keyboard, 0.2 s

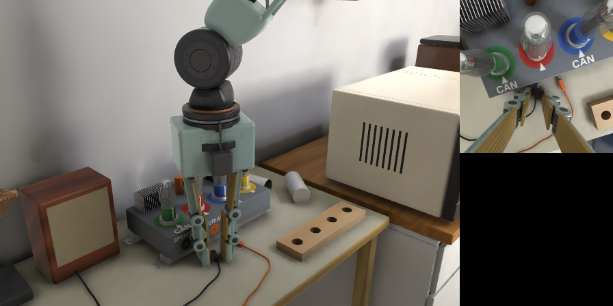R -31 445 641, 0 100 0, 96 0 29, 26. Base. Camera 469, 0 38 93, 100 1 0

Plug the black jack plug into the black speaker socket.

> x26
